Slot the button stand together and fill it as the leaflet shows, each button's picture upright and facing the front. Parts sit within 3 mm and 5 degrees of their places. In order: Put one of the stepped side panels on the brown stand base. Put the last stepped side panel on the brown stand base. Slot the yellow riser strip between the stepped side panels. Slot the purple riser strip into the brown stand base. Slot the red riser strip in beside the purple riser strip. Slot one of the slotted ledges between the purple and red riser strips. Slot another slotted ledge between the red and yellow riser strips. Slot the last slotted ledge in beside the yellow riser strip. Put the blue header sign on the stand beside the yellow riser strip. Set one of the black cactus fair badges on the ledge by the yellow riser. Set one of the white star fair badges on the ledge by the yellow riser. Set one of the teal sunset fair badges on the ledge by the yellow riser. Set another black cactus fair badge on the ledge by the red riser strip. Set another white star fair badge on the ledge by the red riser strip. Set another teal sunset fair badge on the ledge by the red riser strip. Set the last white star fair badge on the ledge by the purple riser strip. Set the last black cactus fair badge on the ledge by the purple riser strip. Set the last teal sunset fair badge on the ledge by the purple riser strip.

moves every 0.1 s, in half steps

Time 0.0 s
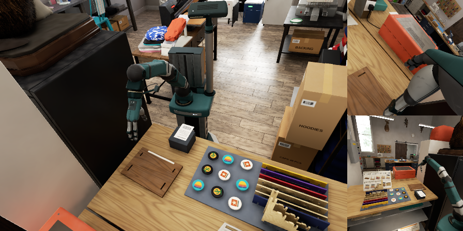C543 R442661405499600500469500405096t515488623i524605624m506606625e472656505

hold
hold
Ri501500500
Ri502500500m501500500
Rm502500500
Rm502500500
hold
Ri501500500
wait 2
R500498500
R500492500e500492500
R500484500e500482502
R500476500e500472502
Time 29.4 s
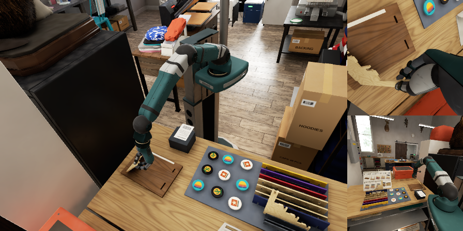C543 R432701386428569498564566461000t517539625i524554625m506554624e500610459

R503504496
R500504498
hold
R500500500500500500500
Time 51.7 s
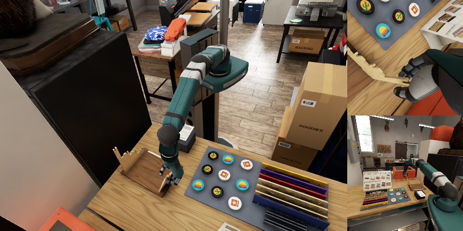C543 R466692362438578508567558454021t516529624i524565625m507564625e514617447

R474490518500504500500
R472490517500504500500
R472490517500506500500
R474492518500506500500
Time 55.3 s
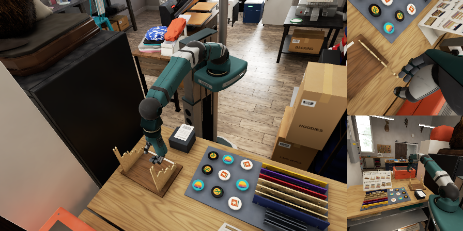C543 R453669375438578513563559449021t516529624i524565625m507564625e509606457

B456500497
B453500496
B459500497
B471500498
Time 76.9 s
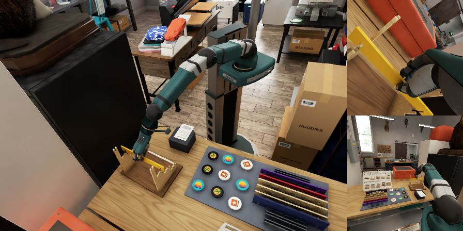C543 R437701396479597507445494417002t515539624i524556625m506556625e524623473

Rt501511496m500494497
R502502500
Rt501508497m500496498
Ri499495499
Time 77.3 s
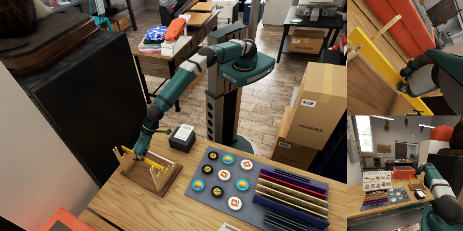C543 R437701396478597506445493417002t515539624i524555625m507556624e524622473

hold
R500500500502498498500i499496499
R500502500507496497500t501508498
R500504500m500497499
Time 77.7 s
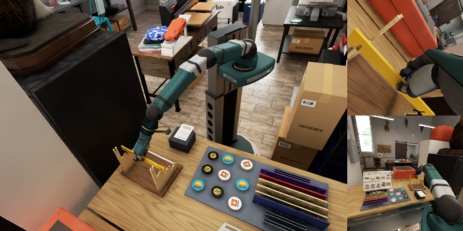C543 R437702396479597509446496416002t515538624i524555625m506556624e524624473

R500506500t501507498
R500508500t501506498i499497499
R500508500t501505498i499498499m499498499
R500510500t500504499
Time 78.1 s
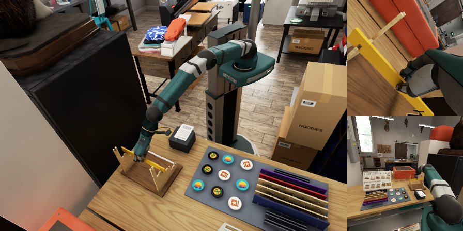C543 R437703396479597509446496416003t515538624i523556625m506556625e523625473

R500512500i500498499
R500514500t501505499i500497499m500498499
R500512500t501506498
R500508500
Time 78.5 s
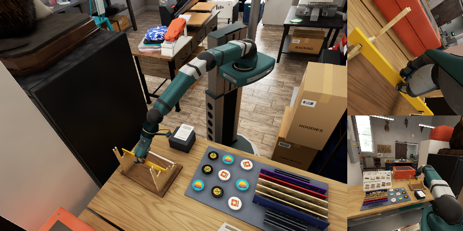C543 R437706396479597509446496416003t515538624i524556625m506556625e523627473

R500506500
R500506500t500505499
R500506500m500497499
hold
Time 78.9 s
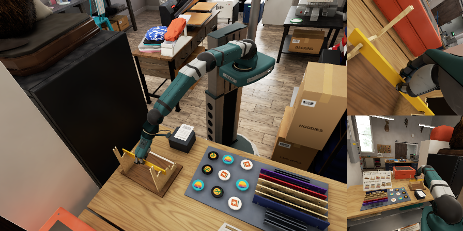C543 R437708395479597509446496416003t515538624i524556625m506556625e523628472

hold
R502500502t500504498i499498499m500498499
Rt500503499m500499500
Rt500502499i500499500
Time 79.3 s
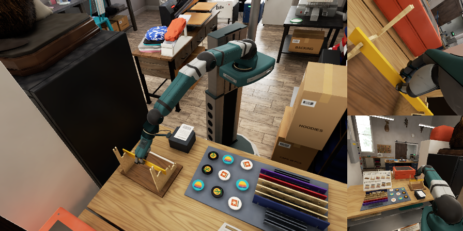C543 R437708396479597509446496416003t515538624i523556625m506556625e523628473

Rt500504499i500498499m500499499
Rt501505498i500497499m500498498
Rt501505499m500498499
Rm500497499
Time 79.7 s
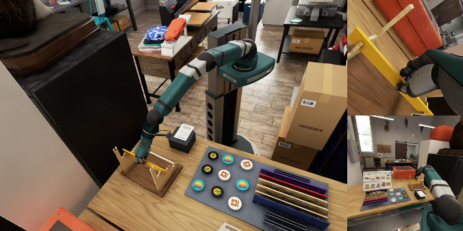C543 R437708396479597509446496416003t516538624i524556625m507556625e523628473

Rt501508498i499495499m500496499
hold
Rt500506498i499496499
Rt500504499i499497499m499498499
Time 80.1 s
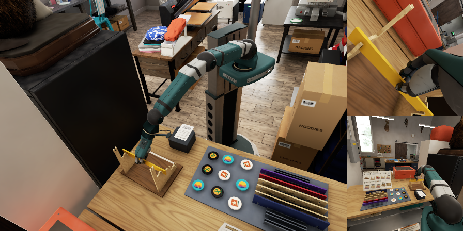C543 R437708396479597509446496416002t516538624i524555626m507556625e523628473

R502502500t500503499i499498499m499499499
R502506500t500502499
R500510502i500499499
R500510502t500501500m500499500
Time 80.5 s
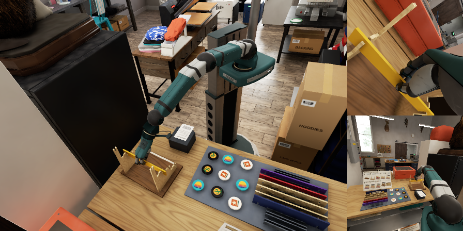C543 R437709396479597509446496416003t515538624i524556625m506557625e523628472

R500510500t500504499i500497499m500498499
R502510500t501507498i499495499m500496499
R502506500
R500502500t500506498i499496499
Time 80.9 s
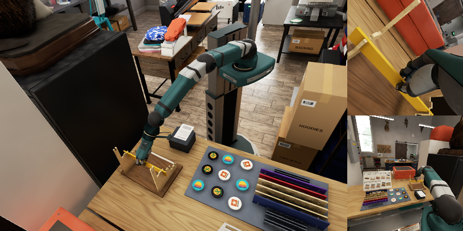C543 R437711396479597509446496416002t516539624i524556626m506556625e523629472

Rt500504499i499497499m500497499
Rt500503499i499498499m500498499
Rt500502499m500499499
Rt500501500i500499500m500499500
Rt500501500i501500500m500499500
Rt500498500i500502500m500502500
Rt500496500i500504500m500504500
hold
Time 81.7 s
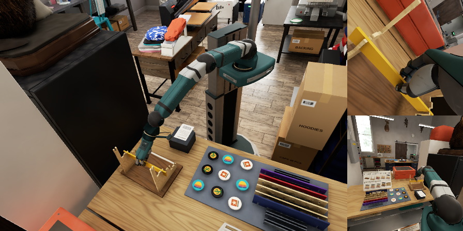C543 R437711396479597509446496416007t515536624i524558626m506558625e522630472

Ri500503500m500502500
hold
hold
R500492500
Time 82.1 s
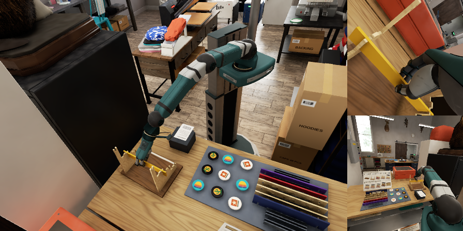C543 R437711396479597509446496416012t515534624i524561626m506560625e522630472

R500480500
R500470500
R500468500i500499500
R502476502
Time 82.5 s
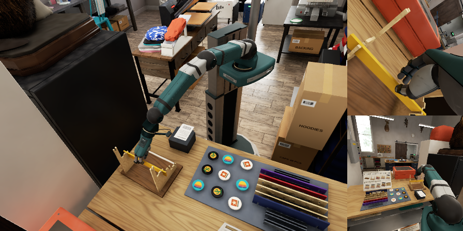C543 R437705396479597509446496416011t515534624i524560626m506560625e523626473

hold
R500498500
hold
hold
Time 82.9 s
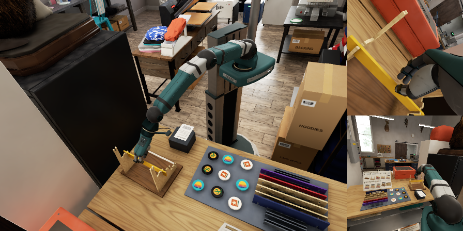C543 R437704396479597509446496416011t515534624i524560626m506560625e523625473

R527472497496500499500t500499500i500501500m500501500
R557450490494500499500
R581462489490500500500
R598492489486502497500
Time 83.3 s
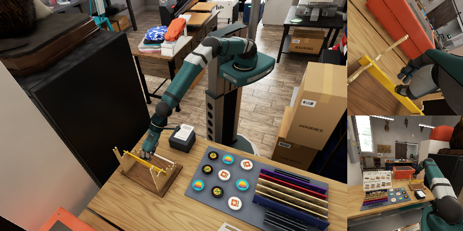C543 R450697394479598503446491416013t515533624i524561626m506561625e529611474

R604506489484502497500
R604508489484500497500
R606506487485500495500
R606506487485500493500
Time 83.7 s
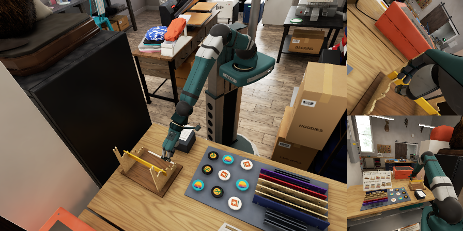C543 R473699391481598490445482418013t515533624i524561626m506561625e539598474

R604508487485498495500
R606508487485496495500
R606508487485496493500
R606508487485496491500
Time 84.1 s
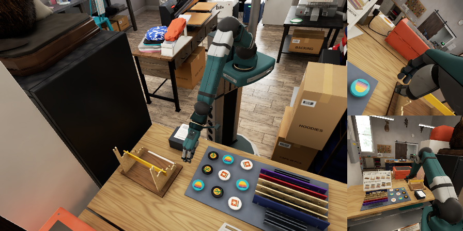C543 R496700388486597478446474420013t515533624i524561626m506561625e548592474

R606508487485496491500
R606506487485494491500
R606506485485494491500
R606508485483492491500
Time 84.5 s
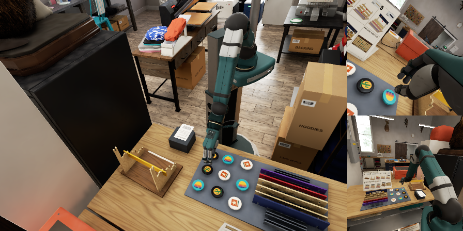C543 R519702385493594466448468421013t515533624i524561626m506561625e556589472

R606508487484492489500
R606508487486492489500
R606508485486490489500
R606510485486490487500
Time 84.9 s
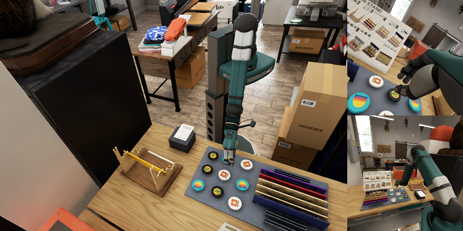C543 R542703382503590456450463422013t515533624i524561626m506561625e564589468

R604514487486490487500
R604520489486490485500
R602526486488490486500
R602532486488488486500
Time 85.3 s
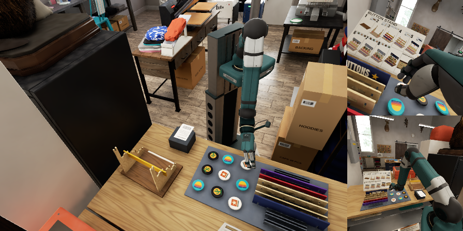C543 R565708379516584448452460422013t515533624i524561626m506561625e572593462

R600538488488488486500
R598540487488488486500
R598538486488488486500
R598538487489488484500
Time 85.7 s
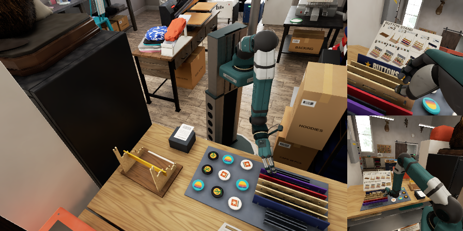C543 R586716375529577443455459421013t515533624i524561626m506561625e581603454

R598540487491488484500
R596540489491488484500
R577532492492490486500
R556522494496494489500
